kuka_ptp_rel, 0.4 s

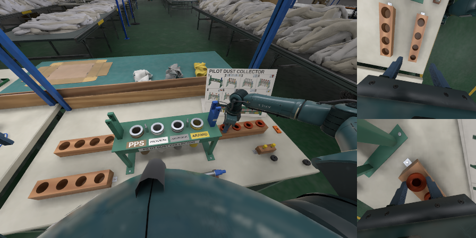R joints 65 56 -87 85 -102 71 -33, 477 -345 80, 0 0 -100, 90 -44 0, 49. L joints 119 95 -103 120 -84 104 -64, 316 430 331, 1 0 -100, -100 0 -1, 70. Torso joints 432. Base. Head -10 48. Camera 107 -13 618, 66 -11 -75, -17 -99 0

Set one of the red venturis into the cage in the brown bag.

R: PTP_REL {A1 6.20, A2 2.76, A3 3.15, A4 5.65, A5 2.90, A6 8.94, A7 1.56}
R: GRIP(42.0)
L: PTP_REL {A1 -0.02, A2 -0.05, A3 -0.03, A4 -0.06, A5 0.00, A6 -0.03, A7 -0.02}
